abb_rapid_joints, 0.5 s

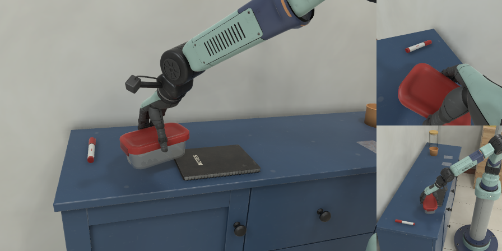R joints 7 39 -46 93 17 26 20, 468 -422 87, -1 1 -100, 32 -95 -1, 96, tips 15 -9 124, 21 107 124, 4 101 126, -13 101 122, -28 104 103. Camera 570 279 406, -25 -90 -37, -97 25 3
MoveAbsJ [6.8,38.9,-45.7,92.7,16.7,26.1,20.5], vmax, fine, tool0;
g_MoveTo 96.0;
Set_thumb [15.1,-9.4,123.8];
Set_index [20.9,107.1,123.6];
Set_middle [3.5,101.0,125.8];
Set_ring [-13.1,101.5,121.9];
Set_little [-28.0,103.5,102.7];

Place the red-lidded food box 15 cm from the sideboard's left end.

MoveAbsJ [-4.2,55.7,-56.9,77.1,17.6,43.0,49.3], vmax, fine, tool0;
g_MoveTo 84.0;
Set_thumb [15.2,15.5,127.7];
Set_index [20.1,92.2,127.7];
Set_middle [4.0,92.5,125.9];
Set_ring [-12.7,97.2,122.5];
Set_little [-28.0,103.8,103.0];
